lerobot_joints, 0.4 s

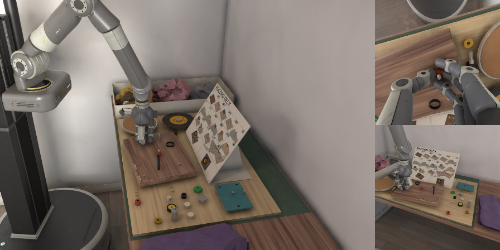R joints 15 40 15 118 -26 28 -81, 522 -3 76, 0 4 -100, 2 100 4, 17, tips 0 -17 175, 30 3 176, 0 22 179, -30 3 176. Torso joints 798. Base. Camera 763 -1380 959, -3 87 -50, 100 5 3
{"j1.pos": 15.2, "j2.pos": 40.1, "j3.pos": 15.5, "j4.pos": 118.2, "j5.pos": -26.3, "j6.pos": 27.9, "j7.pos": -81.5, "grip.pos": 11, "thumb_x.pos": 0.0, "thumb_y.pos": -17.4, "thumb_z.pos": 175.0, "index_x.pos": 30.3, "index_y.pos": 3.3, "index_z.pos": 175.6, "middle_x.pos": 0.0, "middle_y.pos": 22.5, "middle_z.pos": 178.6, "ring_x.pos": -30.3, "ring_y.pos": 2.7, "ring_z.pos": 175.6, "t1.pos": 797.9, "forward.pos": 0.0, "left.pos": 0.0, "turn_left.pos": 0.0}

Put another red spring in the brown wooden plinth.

{"j1.pos": 15.1, "j2.pos": 40.2, "j3.pos": 15.4, "j4.pos": 118.2, "j5.pos": -26.3, "j6.pos": 27.9, "j7.pos": -81.4, "grip.pos": 15, "thumb_x.pos": 0.0, "thumb_y.pos": -21.5, "thumb_z.pos": 174.9, "index_x.pos": 30.3, "index_y.pos": 7.4, "index_z.pos": 175.6, "middle_x.pos": 0.0, "middle_y.pos": 26.3, "middle_z.pos": 178.4, "ring_x.pos": -30.3, "ring_y.pos": 6.8, "ring_z.pos": 175.6, "t1.pos": 797.8, "forward.pos": 0.0, "left.pos": 0.0, "turn_left.pos": 0.0}
